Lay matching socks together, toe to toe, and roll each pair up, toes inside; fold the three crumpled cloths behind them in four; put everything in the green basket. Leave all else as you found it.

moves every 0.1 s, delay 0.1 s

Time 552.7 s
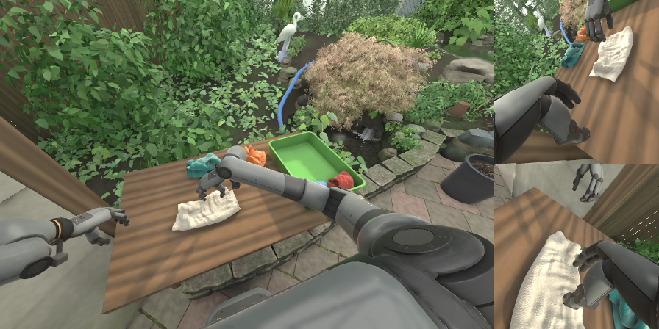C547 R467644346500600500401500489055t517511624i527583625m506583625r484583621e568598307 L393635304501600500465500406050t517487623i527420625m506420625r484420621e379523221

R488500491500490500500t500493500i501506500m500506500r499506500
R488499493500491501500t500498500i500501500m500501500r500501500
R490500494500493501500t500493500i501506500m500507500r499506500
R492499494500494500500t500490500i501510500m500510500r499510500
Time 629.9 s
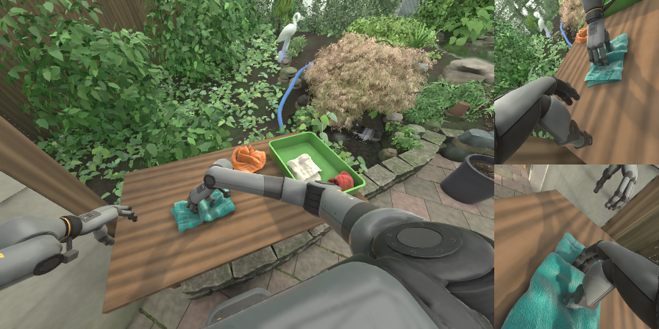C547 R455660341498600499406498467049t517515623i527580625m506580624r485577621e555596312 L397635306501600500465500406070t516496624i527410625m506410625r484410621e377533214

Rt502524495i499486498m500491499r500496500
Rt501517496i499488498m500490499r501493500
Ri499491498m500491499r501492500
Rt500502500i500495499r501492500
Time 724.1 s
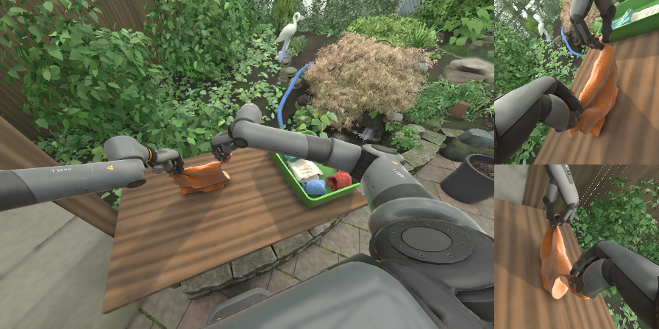C547 R479612369500600500411500545001t519542622i525560624m506559624r487554621e582571320 L436619354501600500465500406000t516452620i524445624m506441624r487447621e387532260

R506508484e511500494 L506507484
R505509484 L506507484
R506510484 L505508483
R506511483 L506509483
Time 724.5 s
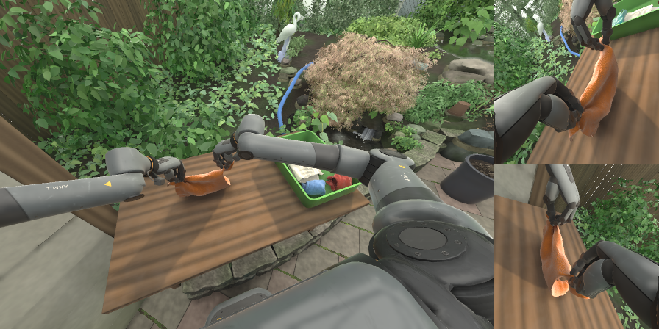C547 R482616362500600500411500545001t519542622i525560624m506559624r487554621e586572317 L438622346501600500465500406000t516452620i524445624m506441624r487447621e384535256

R506511483 L506510484
R506512483 L506511484
R506513483 L506512483
R506514483 L506512483
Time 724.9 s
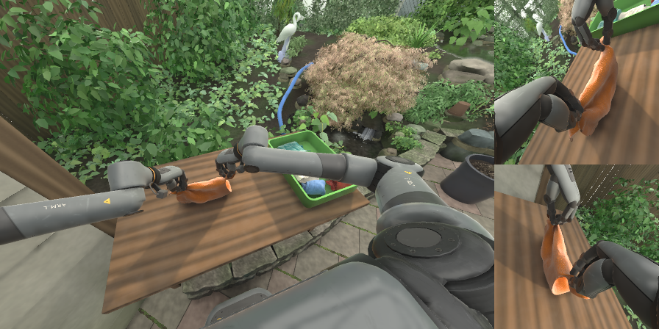C547 R485622354500600500411500545001t519542622i525560624m506559624r487554621e591574313 L441627339501600500465500407000t516452620i524445624m506441624r487447621e382539252

R505513484 L505511484
R505513484 L506511484
R506513484 L506512484
R506513484 L506512484
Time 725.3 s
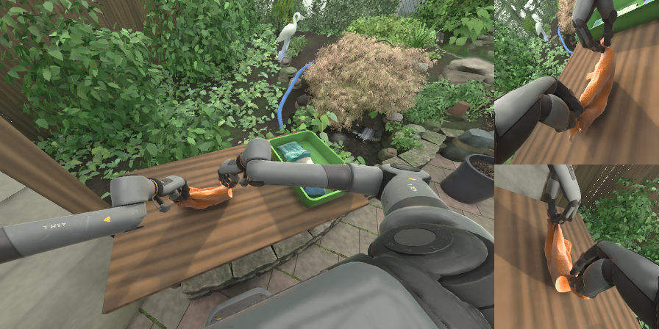C547 R487627347500600500411500545001t519542622i525560624m506559624r487554621e594576309 L443632332501600500465500406000t516452620i524445624m506441624r487447621e380544249

R506513485 L505511484
R505513484 L505511484
R505514483 L506511484e499506496
R506514483 L506512484e499508495
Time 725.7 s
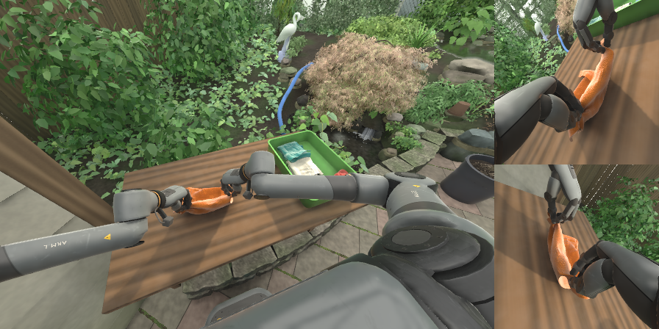C547 R489633341500600500411500545001t519542622i525560624m506559624r487554621e597579305 L446636325501600500465500407000t516452620i524445624m506441624r487447621e379548245

R506513484 L506512484e499510494
R506513484 L505512484
R505513485 L505510485
R504511487 L505509486
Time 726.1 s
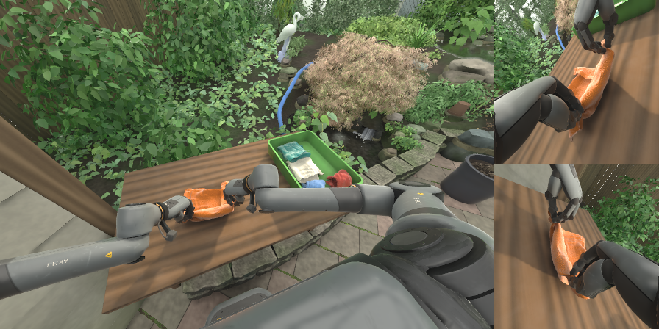C547 R492639333500600500411500545001t519542622i525560624m506559624r487554621e600582301 L448642318501600500465500406000t516452620i524445624m506441624r487447621e378552243

R504509489 L504508489
R504507491 L503507491
R502504495
hold
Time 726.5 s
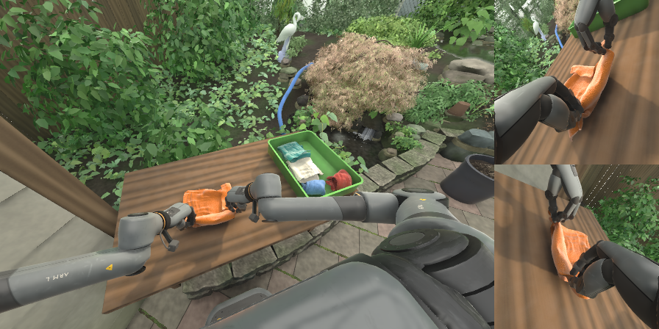C547 R493643329500600500411500545001t519542622i525560624m506559624r487554621e602583297 L450645313501600500465500407000t516452620i524445624m506441624r487447621e378555240

L500500500
hold
R500500500
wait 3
R499494503501501501500 L499494503501500501500
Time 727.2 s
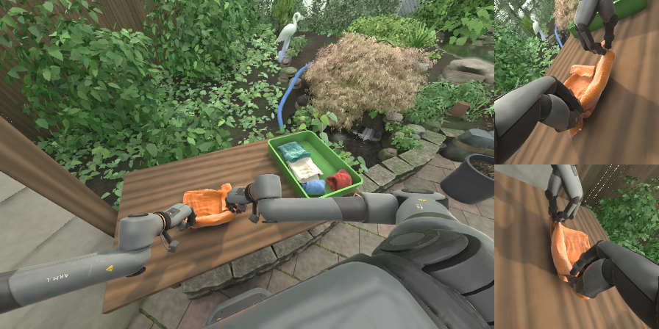C547 R493643329500600500411500545001t519542622i525560624m506559624r487554621e602584297 L450645313501600500465500407000t516452620i524445624m506441624r487447621e378556240

R498488507502502501500 L497488507502500501500
R497482510503502501500 L496483510503500501500
R495478512504502502500 L496480512504500501500
R495477514505502502500 L495477514505500502500
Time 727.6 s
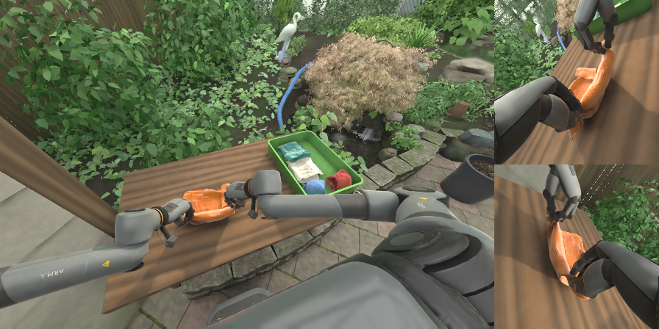C547 R492637332498600503412497547001t519542622i525560624m506559624r487554621e602583297 L448639317499600503465503407000t516452620i524445624m506441624r487447621e378553240

R495476515505503501500 L495476514505500502500
R495475515505503502500 L495477515505500502500m500508497
R494475515505502502500 L494478515505500502500
R494476516506502502500e497494508 L494477516506500502500
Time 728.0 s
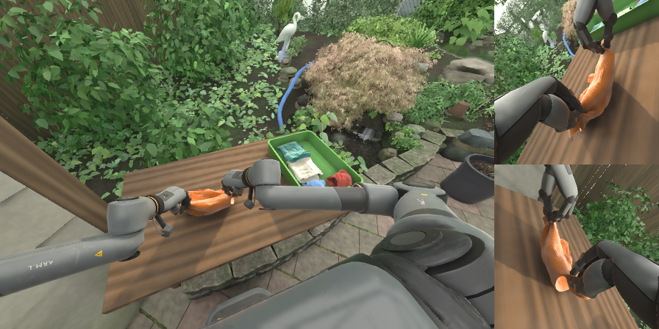C547 R490627339496599511414491550001t519542622i525560624m506559624r487554621e601581300 L446630324497599511464509407000t516452620i524445624m506441625r487447621e377549240

R494476516506502503500e497495507 L494478516506500502500i499512495
R494476517507503503500e496497506 L494478517507500502500e500491502
R494476519507503503500 L493477519508500503500
R494475520507503503500 L493477519508500503500
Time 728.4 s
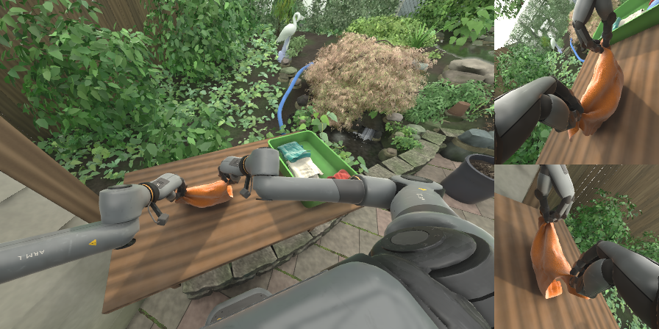C547 R487616347493598521416483552001t519542622i525560624m506559624r487554621e599579303 L443620331494598521464517408000t516452620i524445624m506441625r487447621e377545240

R493475520507503504500 L493478519507500502500r500501500
R493477519508503504500 L492479519507500502500
R493478519508503503500 L493480519508500503500
R494480518507502503500 L493482518508500503500
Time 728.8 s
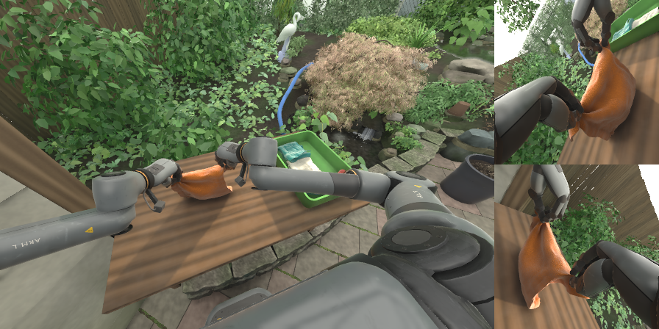C547 R484606356489594532420473553001t519542621i525560625m506559624r487554621e596579306 L440610340490594531463526411000t516452619i524445624m506441625r487447621e377543240

R494482518506502504500 L494484518507499502500
R494484517506502503500 L494486517506499502500
R494486517506502503500 L494487517506500502500
R494487517506502503500 L494488517506501502500
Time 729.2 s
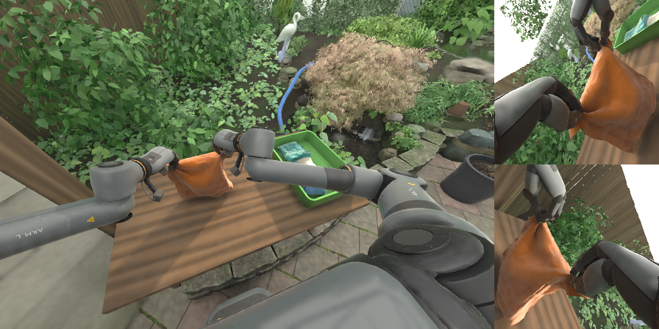C547 R481598364486590540423464553001t519543621i525560625m506559624r487554621e593580308 L437603348486590540463533413000t516452619i524445624m506441625r487447621e378544242

R494488517506502503500 L494489517506500502500e501498506
R495489517505502503500 L493489516506500502500e501499505
R495490516505502503500 L494490515505500502500
R495490514505501503500 L495492514505500502500t504486494
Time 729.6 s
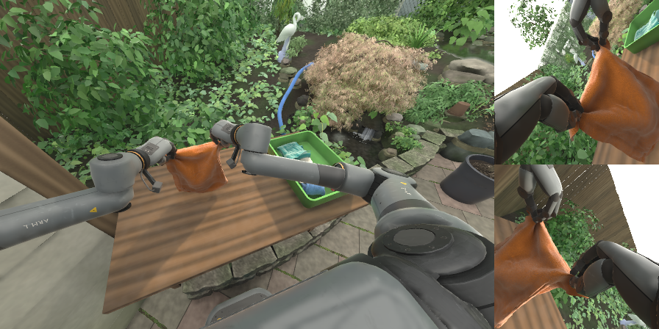C547 R479593372483586548426457552001t518543621i525560625m506560624r487554621e590581310 L434599356484586548461539417000t516452619i524445624m506441625r487447621e378544244

R495491513504501503500 L495492513505500502500
R496493511504501502500 L495493511504500501500
R497495509503501502500 L497494509503500501500m500506497
R499497505502501501500 Lt504486493
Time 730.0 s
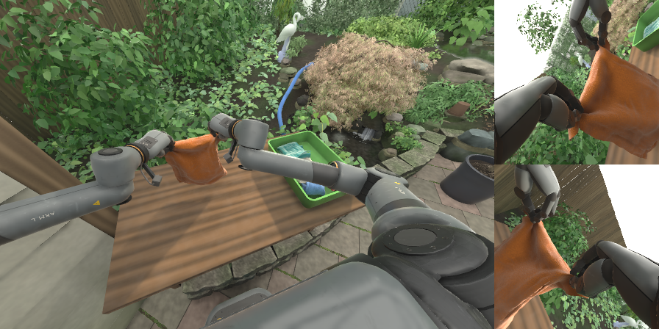C547 R477590377481583553429451550001t518543621i525560625m506560624r487554621e587582311 L432596362482583553460543419000t516451620i524445624m506444624r487447621e379546246

R500498501
L500499500
hold
hold
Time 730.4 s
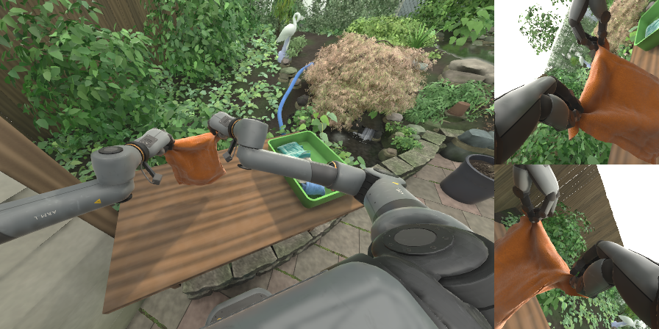C547 R477589378481582554429450550001t518543621i525560625m506560624r487554621e586583311 L432595363481582554460544420000t516451620i524445624m506444624r487447621e379546246

hold
hold
hold
hold
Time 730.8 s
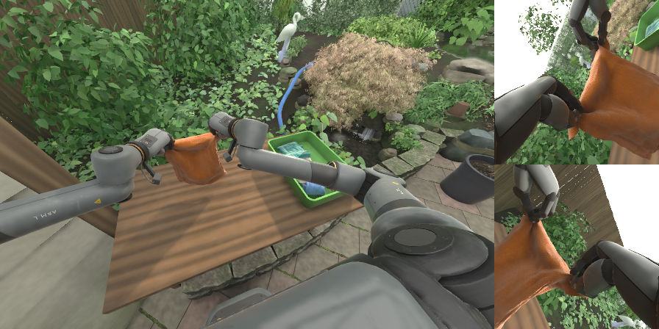C547 R477589378481582554429450550001t518543621i525560625m506560624r487554621e586583311 L432595363482582554460544420000t516451620i524445624m506444624r487447621e379546246

hold
hold
hold
hold
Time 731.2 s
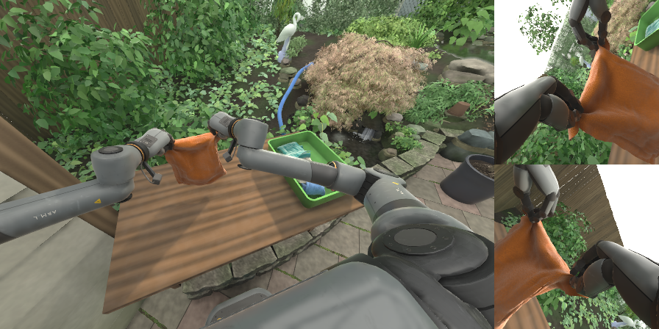C547 R477589378481582554429450550001t518543621i525560625m506560624r487554621e586583311 L432595363482582554460544420000t516451620i524445624m506444624r487447621e379546246

hold
hold
hold
hold
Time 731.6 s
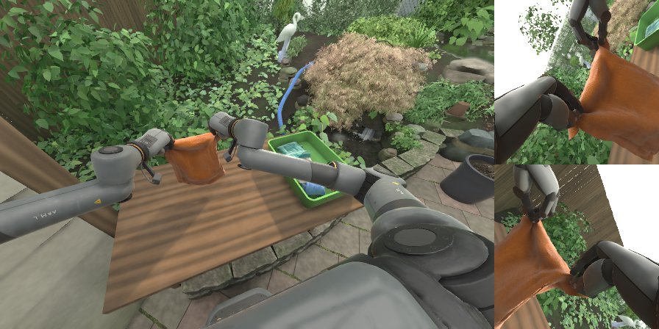C547 R477589378481582554429450550001t518543621i525560625m506560624r487554621e586583311 L432595363482582554460544420000t516451620i524445624m506444624r487447621e379546246

hold
hold
hold
hold
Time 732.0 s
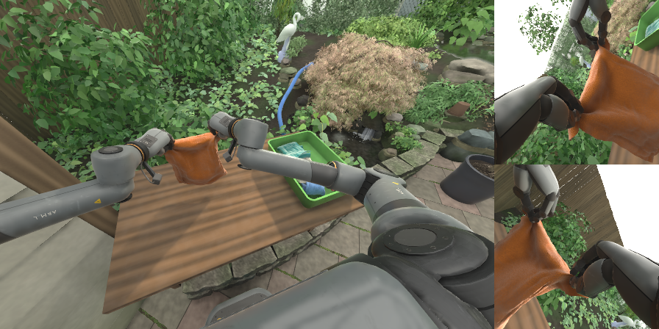C547 R477589378481582554429450550001t518543621i525560625m506560624r487554621e586583311 L432595363482582554460544420000t516451620i524445624m506444624r487447621e379546246

hold
hold
hold
hold
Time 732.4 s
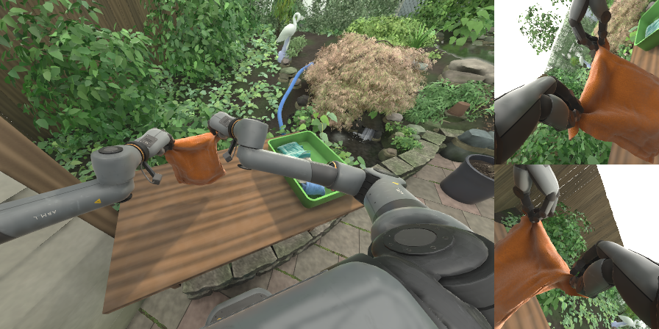C547 R477589378481582554429450550001t518543621i525560625m506560624r487554621e586583311 L432595363482582554460544420000t516451620i524445624m506444624r487447621e379546246

hold
hold
hold
hold
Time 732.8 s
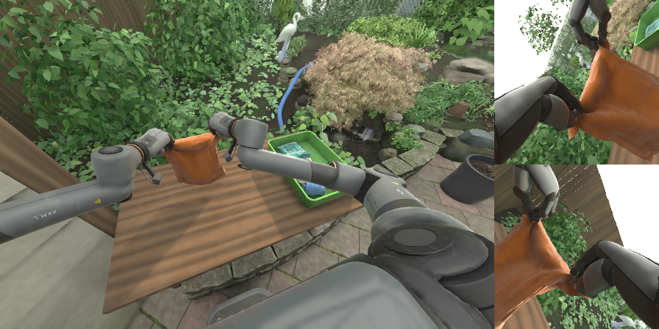C547 R477589378481582554429450550001t518543621i525560625m506560624r487554621e586583311 L432595363482582554460544420000t516451620i524445624m506444624r487447621e379546246

R500500500499500500500 L500500499499500499500
R500500500494501499500 L500500499496500498500
R500499500489503497500 L501500500492500497500
R500499500487505497500 L501500500489499496500
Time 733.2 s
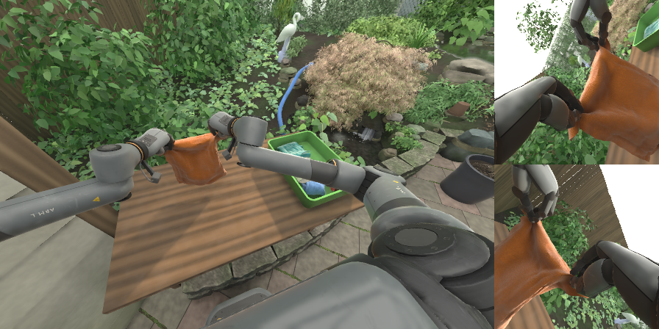C547 R477589378483585549430454554001t518543621i525560625m506560624r487554621e585582312 L432595362483585551461541418000t516451620i524445624m506444624r487448621e379545246

R500500500485505497500 L501500500488499496500
R500500500485506497500 L501500500487499495500
R500499500485507497500e488488513 L501500500487498495500
R499499500486508497500 L500500500488498495500
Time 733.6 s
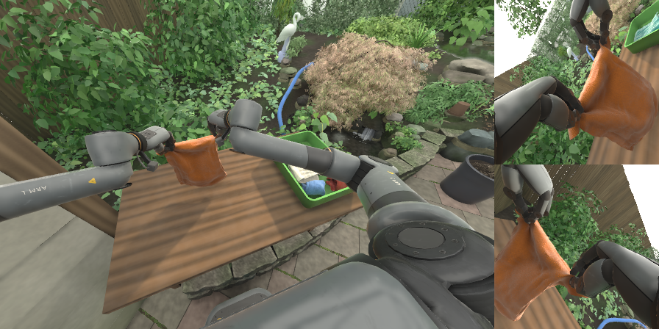C547 R477590378490595531433471568001t518542621i525560625m506560624r487554621e581577317 L432596362489593534465528411000t516451620i524445624m506444623r487448621e381536250

R499500501487508497500 L500500501489498495500e509478510
R499500501489508498500 L500500501490498496500
R500500501490509497500 L500500501490498497500
R499500501491509497500 L500500501490497497500
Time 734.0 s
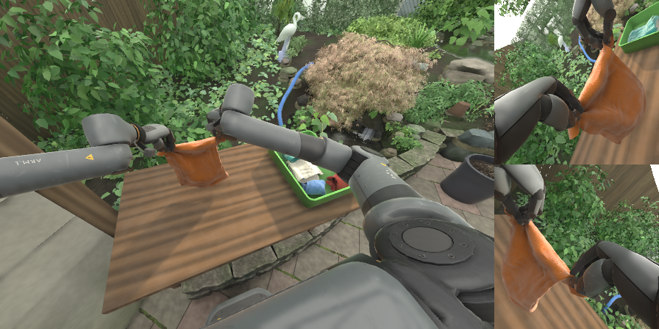C547 R477589377496599513442487580001t518542621i525560624m506559624r487554621e575573321 L432596362494598518469515406000t516451620i524445624m506444623r487448621e385527254

R499500501492508497500 L500500501491497497500
R499501501492508498500 L500501501493498497500
R500501501493508498500 L500500501494498497500
R500500500495506498500 L500500501494498497500
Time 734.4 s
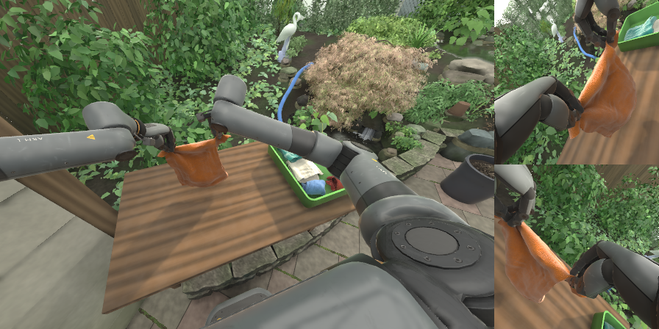C547 R477590377500600500452500588001t518542622i525559624m506559624r487554621e569572324 L432596362498600506473505404000t516451620i524445624m506444623r487448621e388523258

R500500500496505499500 L500499501495498498500
R500500500497503500500
hold
hold
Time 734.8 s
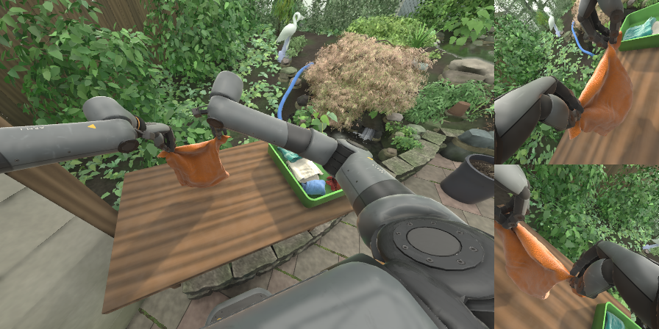C547 R477590377501600495458505590001t517542622i525559624m506559624r487554621e566571325 L433596362501600500475500403000t516451620i524445624m506444623r487448621e389522260

hold
hold
R500500500
hold
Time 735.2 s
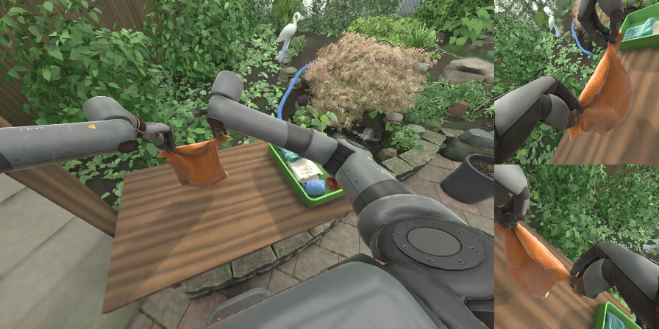C547 R477590377501600495458505590001t517542622i525559624m506559624r487554621e566571325 L433596362501600500475500403000t516451620i524445624m506444623r487448621e389522260

hold
hold
hold
hold
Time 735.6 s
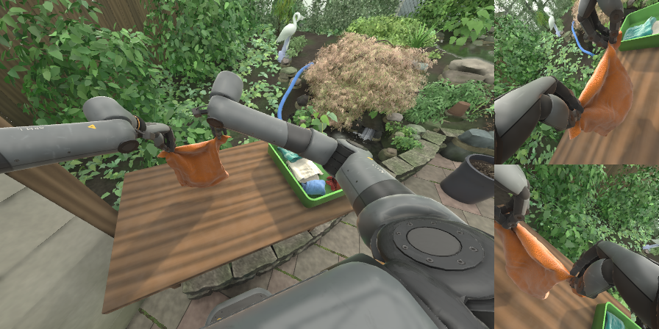C547 R477590377502600495458505590001t517542622i525559624m506559624r487554621e566571325 L433596362501600500475500403000t516451620i524445624m506444623r487448621e389522260

hold
hold
hold
hold
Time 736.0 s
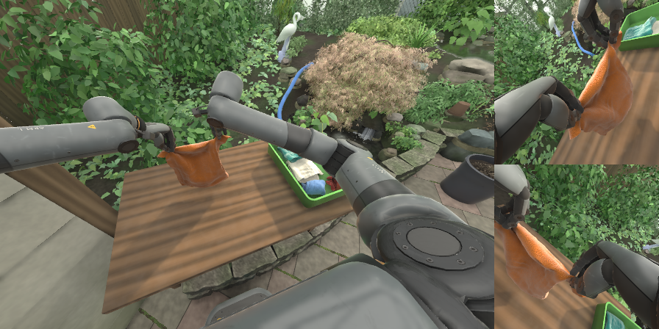C547 R477590377502600495458505590001t517542622i525559624m506559624r487554621e566571325 L432596362501600500475500403000t516451620i524445624m506444623r487448621e389522260

hold
R503503504 L503501503
R505506508500499500500 L506502506
R508509512 L509502509
R509511513501499500500 L510502511
R509513513501499501500 L510503512
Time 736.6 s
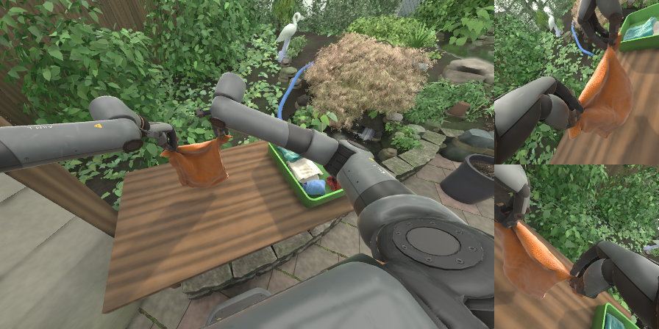C547 R479592381502600495457505590001t517542622i525559624m506559624r487554621e567571325 L435597364501600500475500403000t516451620i524445624m506444623r487448621e391523263

R509513512501499501500 L509503511
R507512510501499500500 L507503508e507500509
R504511507501498500500 L504503505
R500510502 L501503501
